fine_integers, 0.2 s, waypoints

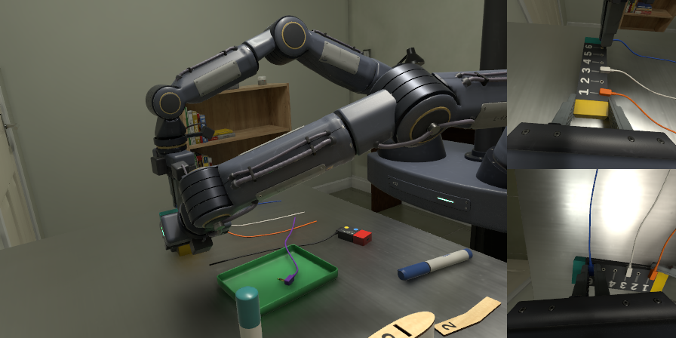R 662 -227 54, 0 -4 -100, -23 97 -4, 8. L 680 -100 18, 1 -78 -63, -100 -1 0, 50. Camera 810 555 329, -38 -89 -27, -91 41 -9
66235,-22656,5423,3621,-31155,624,784,68015,-10046,1755,17013,-16835,8108,4976

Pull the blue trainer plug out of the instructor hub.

66276,-22683,5471,2512,-31252,557,0,67972,-10001,993,17068,-16864,8071,3981
